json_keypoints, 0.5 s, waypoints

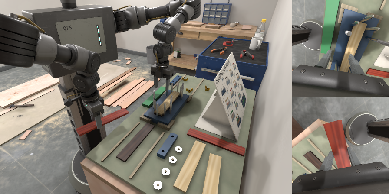R 353 -119 108, 0 0 -100, -100 10 0, 44. L 381 270 139, 0 0 -100, 96 27 0, 55. Base. Camera 918 -344 600, -62 57 -54, 69 73 -2
{"right": {"points": [353.1, -119.5, 228.4, 384.6, -122.4, 108.2, 320.8, -116.1, 108.5]}, "left": {"points": [381.5, 270.0, 258.8, 417.5, 280.3, 138.8, 345.2, 259.9, 138.9]}, "base": [0.0, 0.0, 0.000]}

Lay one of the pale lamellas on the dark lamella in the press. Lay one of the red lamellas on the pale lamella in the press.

{"right": {"points": [353.1, -119.7, 228.6, 379.8, -122.0, 108.5, 325.8, -116.7, 108.7]}, "left": {"points": [381.7, 270.0, 259.1, 417.7, 280.3, 139.1, 345.4, 260.0, 139.2]}, "base": [0.1, 0.0, 0.042]}
